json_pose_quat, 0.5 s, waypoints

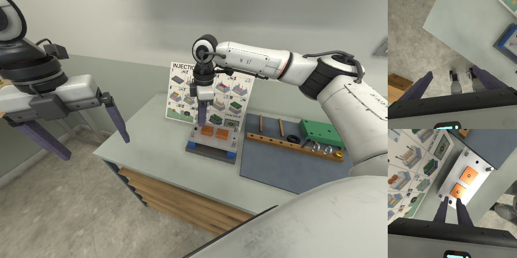R 505 -220 137, 1 0 -100, -95 30 -1, 25. L 436 116 223, 0 0 -100, 0 -100 0, 128. Base. Camera 145 -32 489, 65 -28 -70, -39 -92 0
{"right": {"position": [0.505, -0.220, 0.137], "rotation": [0.002, -0.590, 0.807, -0.002], "gripper": 0.025}, "left": {"position": [0.436, 0.116, 0.223], "rotation": [0.000, 1.000, 0.001, 0.000], "gripper": 0.128}, "base": [0.000, 0.000, 0.000]}

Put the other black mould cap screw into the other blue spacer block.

{"right": {"position": [0.420, -0.365, 0.140], "rotation": [-0.001, -0.789, 0.615, 0.000], "gripper": 0.028}, "left": {"position": [0.436, 0.115, 0.223]}}
